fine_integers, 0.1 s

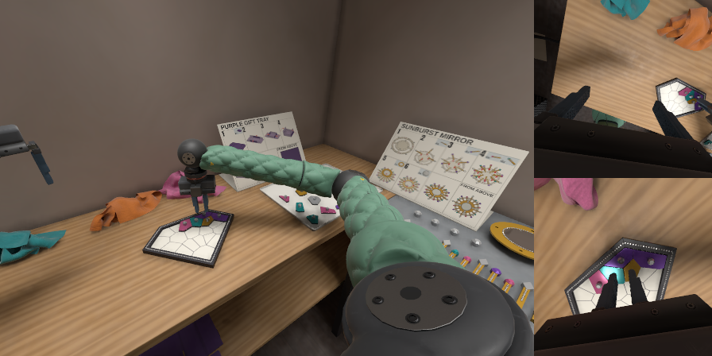R 728 -396 63, 0 0 -100, -65 -76 0, 20. L 788 -10 295, 0 0 -100, 0 -100 0, 110. Base. Camera 125 -70 551, 59 -64 -49, -74 -68 1
72803,-39567,6256,-29439,10868,54,2049,78776,-991,29479,-31391,-3,28,11000,0,0,0

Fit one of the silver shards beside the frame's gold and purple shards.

70921,-45680,6863,-29034,11884,72,2049,78791,-979,29475,-31387,-5,41,11000,0,1,-1
